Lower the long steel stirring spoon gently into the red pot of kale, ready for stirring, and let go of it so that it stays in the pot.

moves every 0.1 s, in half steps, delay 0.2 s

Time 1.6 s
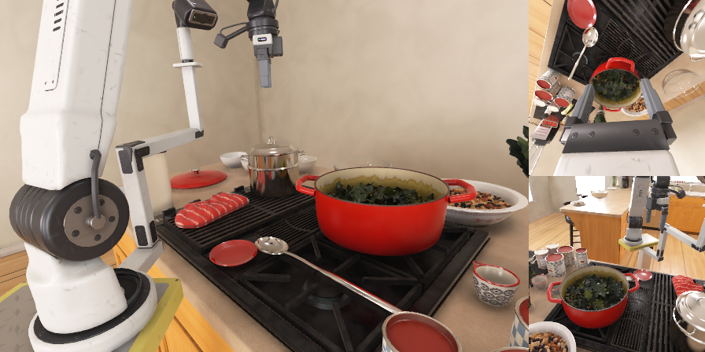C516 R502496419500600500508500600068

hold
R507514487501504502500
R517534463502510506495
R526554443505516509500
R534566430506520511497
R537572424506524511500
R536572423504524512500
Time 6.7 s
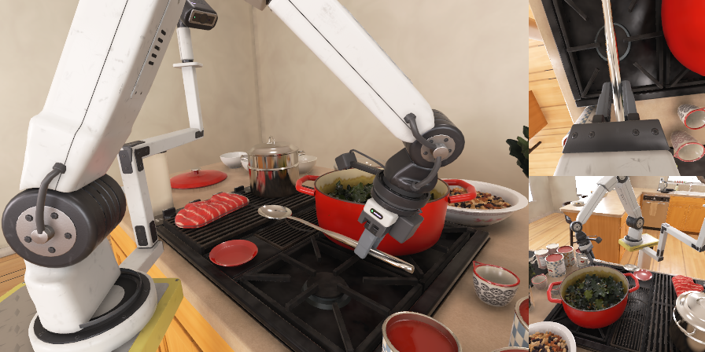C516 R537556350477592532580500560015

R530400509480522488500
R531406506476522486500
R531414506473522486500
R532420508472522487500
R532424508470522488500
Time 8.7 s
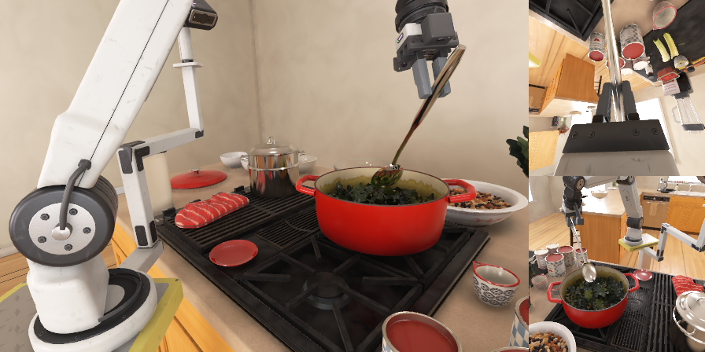C516 R561505355500590457600500501015

R499534531
R499542537
R498538532
R500536528
R500532526
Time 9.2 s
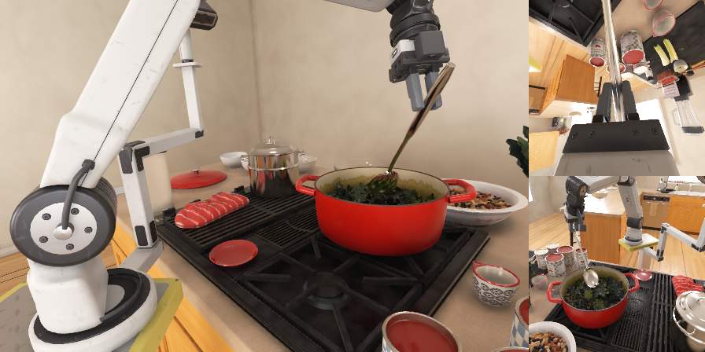C516 R561511361500590457600500501015

R500530526
R498530527
R498532527
R499534524500500500500
R501538520506500501500
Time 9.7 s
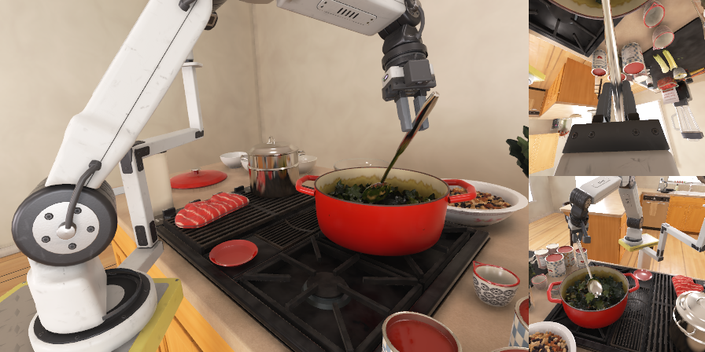C516 R561519368500591458600500501016

R500540516513500500500
R499540506518500501500
R498538501523500500500
R499542496527500502500
R501546492531500501500
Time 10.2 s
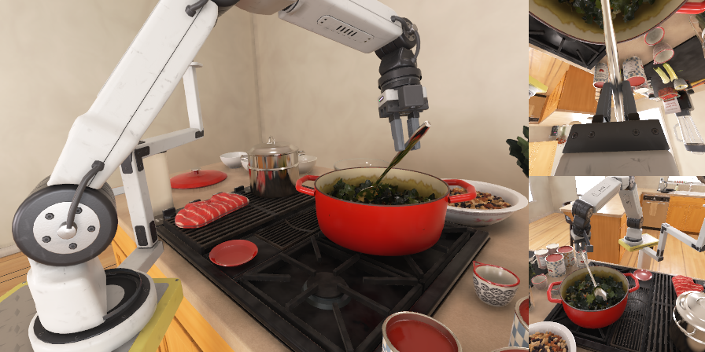C516 R561529371500595468600500501015

R500550484531500501500
R501548479531500501500
R500546474528498500500
R500540472524498501500
R500532474518500501500
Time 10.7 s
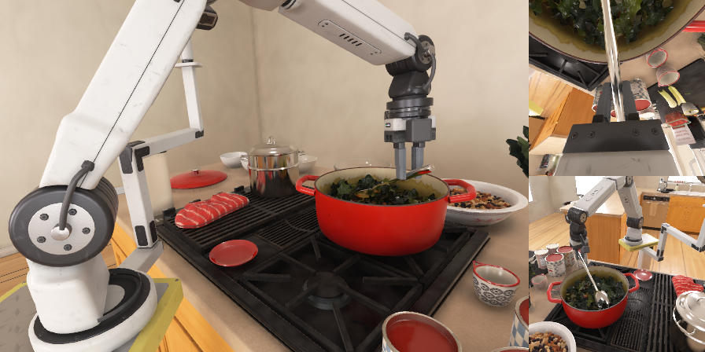C516 R561542368500600494600500501015

R499526480516500500500
R500518487511500501500
R503512490508500501500
R501508494
hold
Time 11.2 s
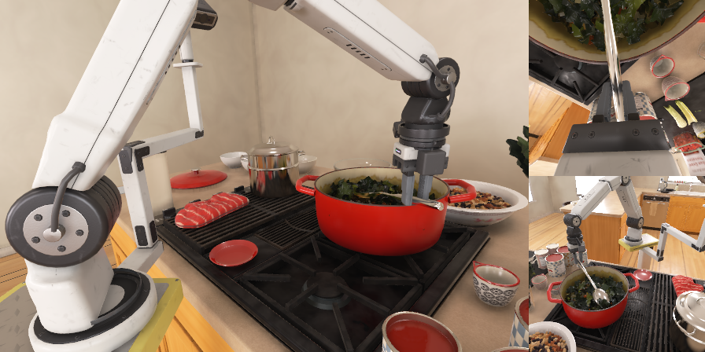C516 R561549363500600509600500501015

hold
R500498500
hold
hold
hold
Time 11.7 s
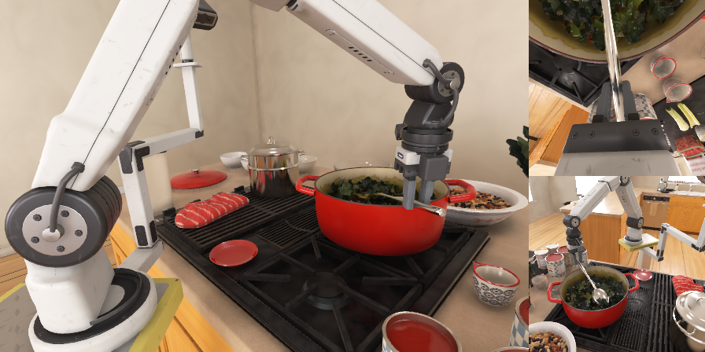C516 R561550362500599510600500501015

hold
hold
R500500500500500500527
hold
hold
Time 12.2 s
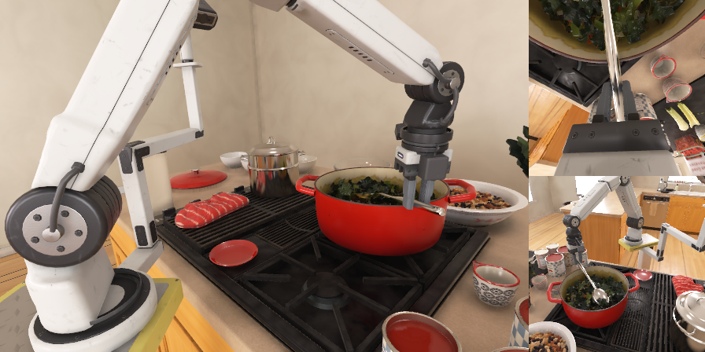C516 R561550362500599510600500501015

hold
R500496500500500500504
R500476500
R500450497500500500508
R500428490
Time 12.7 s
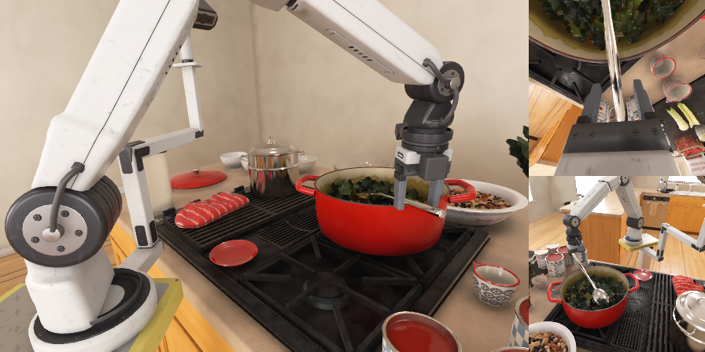C516 R561549362500599510600500501046

R502416483500500500509
R501412476
R500416472500500500505
R499430473
R499448480
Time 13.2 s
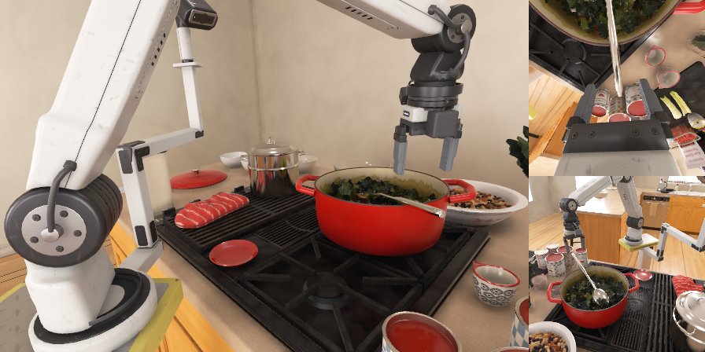C516 R561529358500599510600500501068

R501470489
hold
hold
hold
hold
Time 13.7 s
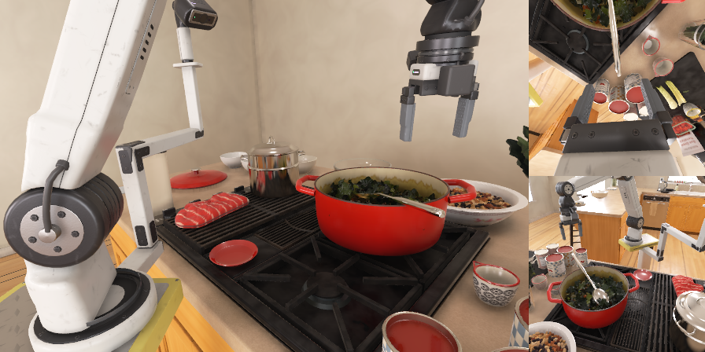C516 R561520354500599510600500501068

hold
hold
hold
hold
hold
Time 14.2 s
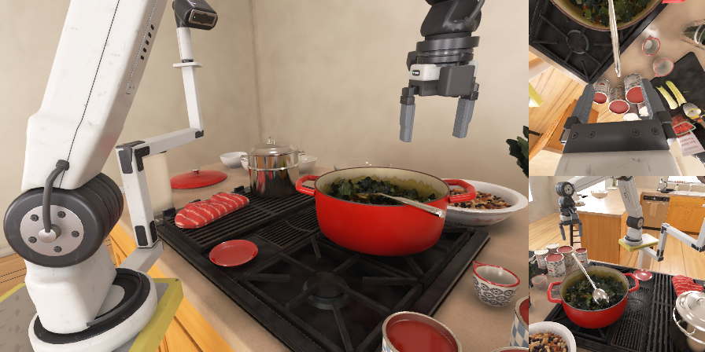C516 R561520354500599510600500501068

hold
hold
hold
hold
hold
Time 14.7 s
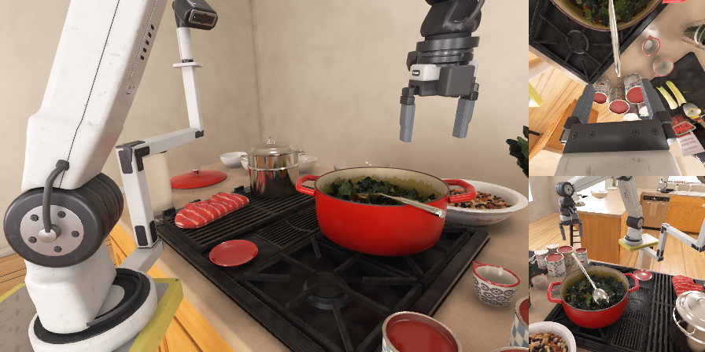C516 R561520354500599510600500501068

hold
hold
hold
hold
hold
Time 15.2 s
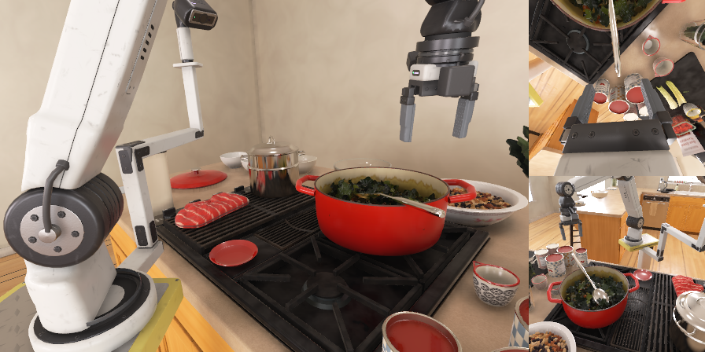C516 R561520354500599510600500501068

done
